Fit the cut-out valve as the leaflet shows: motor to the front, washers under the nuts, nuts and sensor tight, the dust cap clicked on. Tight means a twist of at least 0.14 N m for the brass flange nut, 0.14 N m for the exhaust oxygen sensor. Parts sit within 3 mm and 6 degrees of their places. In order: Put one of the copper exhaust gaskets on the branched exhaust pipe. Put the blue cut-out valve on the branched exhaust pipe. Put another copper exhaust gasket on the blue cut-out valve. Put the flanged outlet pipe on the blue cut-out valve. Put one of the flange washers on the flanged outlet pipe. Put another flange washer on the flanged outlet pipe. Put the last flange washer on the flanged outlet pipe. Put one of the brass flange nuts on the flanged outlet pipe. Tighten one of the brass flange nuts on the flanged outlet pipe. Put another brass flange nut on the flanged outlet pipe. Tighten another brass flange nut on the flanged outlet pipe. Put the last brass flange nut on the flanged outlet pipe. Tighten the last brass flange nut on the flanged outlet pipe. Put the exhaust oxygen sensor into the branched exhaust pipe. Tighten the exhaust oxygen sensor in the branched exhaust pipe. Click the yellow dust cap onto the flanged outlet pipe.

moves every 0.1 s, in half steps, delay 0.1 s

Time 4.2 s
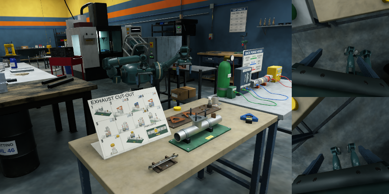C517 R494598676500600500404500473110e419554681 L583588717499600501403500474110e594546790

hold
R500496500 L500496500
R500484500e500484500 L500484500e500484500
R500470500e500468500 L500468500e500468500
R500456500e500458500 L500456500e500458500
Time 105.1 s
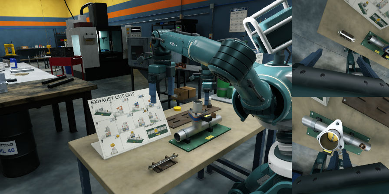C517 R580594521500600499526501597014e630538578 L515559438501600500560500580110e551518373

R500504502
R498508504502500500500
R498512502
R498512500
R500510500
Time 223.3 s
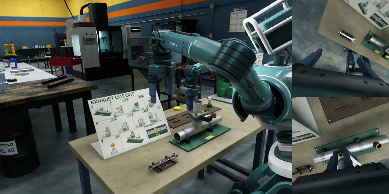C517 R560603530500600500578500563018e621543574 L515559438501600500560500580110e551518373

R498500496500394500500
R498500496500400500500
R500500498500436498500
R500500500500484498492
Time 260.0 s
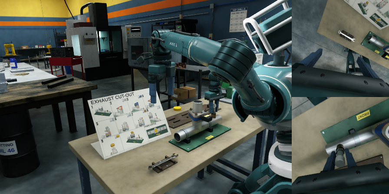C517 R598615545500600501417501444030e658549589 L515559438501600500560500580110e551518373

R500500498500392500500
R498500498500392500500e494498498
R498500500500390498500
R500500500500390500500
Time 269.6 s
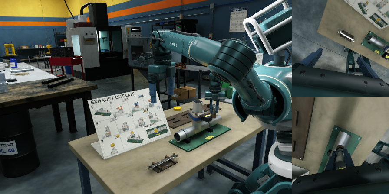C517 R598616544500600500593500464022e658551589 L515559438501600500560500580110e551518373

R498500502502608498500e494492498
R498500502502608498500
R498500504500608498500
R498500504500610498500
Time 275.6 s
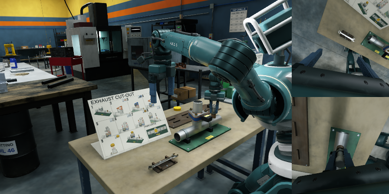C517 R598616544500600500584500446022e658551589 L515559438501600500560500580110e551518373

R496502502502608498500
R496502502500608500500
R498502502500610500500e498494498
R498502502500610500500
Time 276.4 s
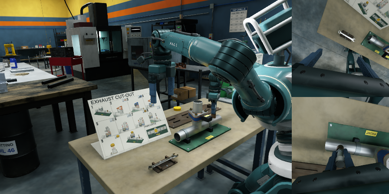C517 R598616544500600500443500418022e658550589 L515559438501600500560500580110e551518373

R498502504502608500500
R500502504502608500500
R500500504502610500500e498494498
R500500504502602498500
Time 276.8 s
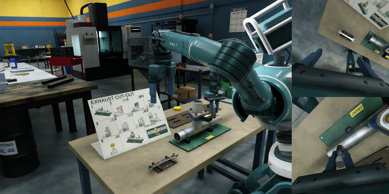C517 R598616544500600500403500475022e659550589 L515559438501600500560500580110e551518373

R500500504502564498500
R500500504502518498508
R500500504502460498500
R498500502500414498500
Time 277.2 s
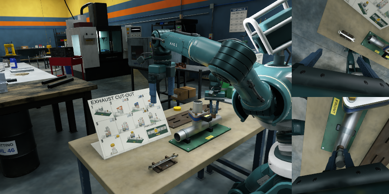C517 R598616544500600500405500532022e659549589 L515559438501600500560500580110e551518373

R498500500500394500500e496496498
R498500500500392500500
R500500500500390500500
R500502498498390500500
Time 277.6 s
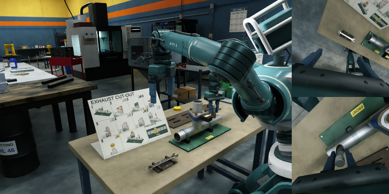C517 R598616545500600500407500463030e658549589 L515559438501600500560500580110e551518374

R500500498498392500500
R498500500500392500500e498498500
R498500500500392500500
R498500498500390500500
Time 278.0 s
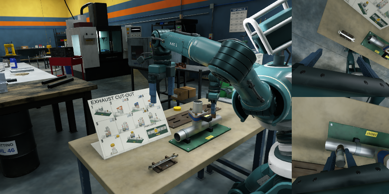C517 R598616544500600500463500407030e658550589 L515559438501600500560500580110e551518374

R500500498500390500500
R502500498498392500500e502496500
R502500500498392500500
R500500500500392500500
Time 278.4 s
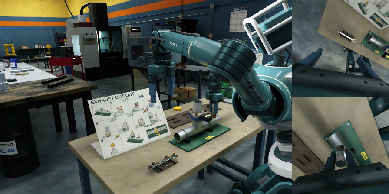C517 R598616544500600500541500409030e658550589 L515559438501600500560500580110e551518373

R500500500500392500500
R500500498498390500500
R502500500498390500500e500498498
R502500500500392500500
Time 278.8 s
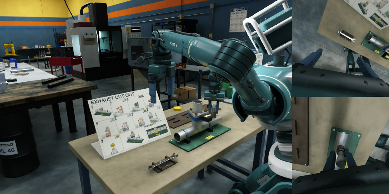C517 R598616544500600500594500467030e658551589 L515559438501600500560500580110e551518373

R502500500500392500500
R502500500500392500500
R502500500500392500500e498500498
R500500500500392498500
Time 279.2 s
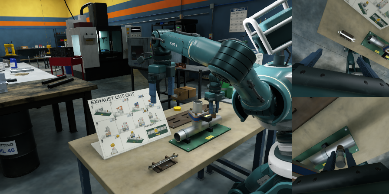C517 R598616544500600500589500545030e658552589 L515559438501600500560500580110e551518373

R500500500500390498500
R500500502498390500500
R502500502498392500500e504498500
R500500502500400500500
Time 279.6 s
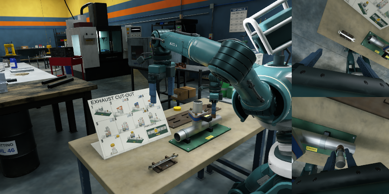C517 R598616544500600500529500596030e658552589 L515559438501600500560500580110e551518373

R500500500500436500500
R500500500500476500500
hold
R500500500
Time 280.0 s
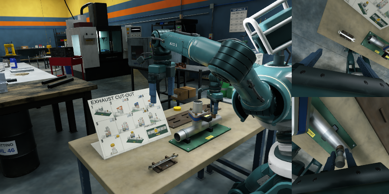C517 R599616544500600500481500598030e658552589 L515559438501600500560500580110e551518373

R500500500500508500489
R500500500500544500500
R500500498500582500500
R500500500500602500500e498494498
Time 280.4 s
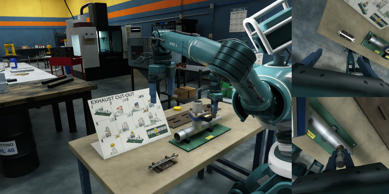C517 R599616544500600500494500600022e658552589 L515559438501600500560500580110e551518373

R500500500500606500500
R498500500502606500500
R498500500502608500500
R498500500502608500500e494494498
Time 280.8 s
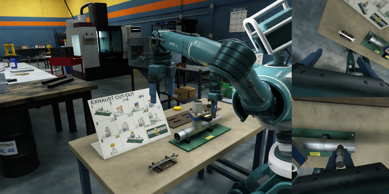C517 R599616544500600500565500576022e658552589 L515559438501600500560500580110e551518373

R498500500502606500500
R498500500502606500500
R498500500502606498500
R498500502502606498500e494492498
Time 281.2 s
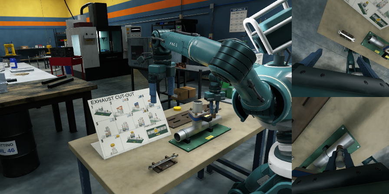C517 R598616544500600500600500507022e658551589 L515559438501600500560500580110e551518373

R498500502502606498500
R498500502502606498500
R498500502502606498500
R498500502502606498500e496494500
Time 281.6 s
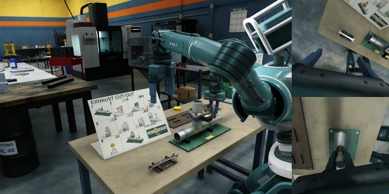C517 R598616544500600500576500435022e658551589 L515559438501600500560500580110e551518373

R498500502500606498500
R498500502500606498500
R498500502500606498500
R498500504500606498500e494494496
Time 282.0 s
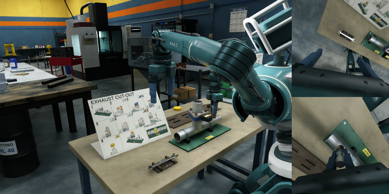C517 R598616544500600500507500400022e658551589 L515559438501600500560500580110e551518373

R498500504500606498500
R498500504500606498500
R498500504500600498500
R498500502500564498500
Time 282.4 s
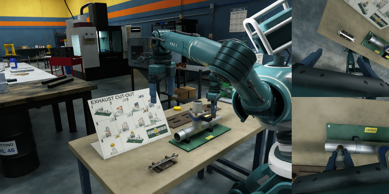C517 R598616544500600500435500424022e658550589 L515559438501600500560500580110e551518374

hold
R498500502500504498500
hold
hold
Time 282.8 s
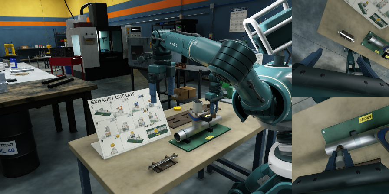C517 R598616544500600500416500446022e658551589 L515559438501600500560500580110e551518374

R498500502500516500500e498492498
R498500502500534500500
R500500502500540498500
R500500502500542498500
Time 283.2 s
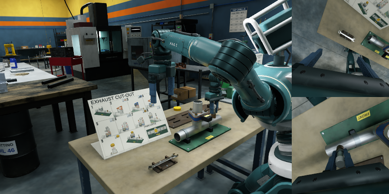C517 R598616544500600500410500456022e658550589 L515559438501600500560500580110e551518374

R500500502500542498500
R500500502500542498500
R500500502502542498500
R500500502502540498500
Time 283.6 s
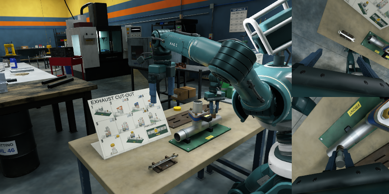C517 R598616544500600500401500486022e658550589 L515559438501600500560500580110e551518374

R500500502500530498500
R500500502500520498500
R500500500500494500500
hold
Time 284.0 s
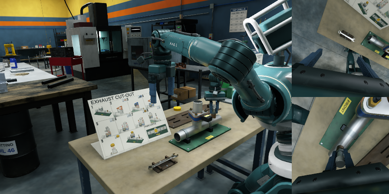C517 R598616544500600500400500506022e658550589 L515559438501600500560500580110e551518374

hold
hold
hold
R500500500500504500500
R500500500500510500500
